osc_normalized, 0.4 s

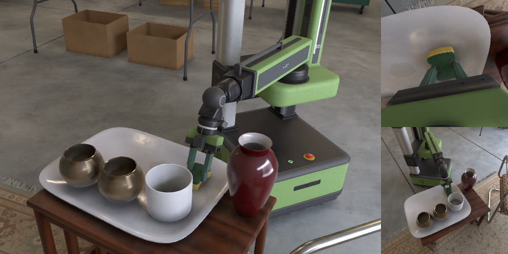R 378 -569 471, 22 -30 -93, 80 59 0, 44. Camera 1305 -988 1253, -79 34 -51, 38 92 2

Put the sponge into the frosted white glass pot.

[0.000, 0.003, 0.077, 0.000, 0.000, 0.000, 0.26]
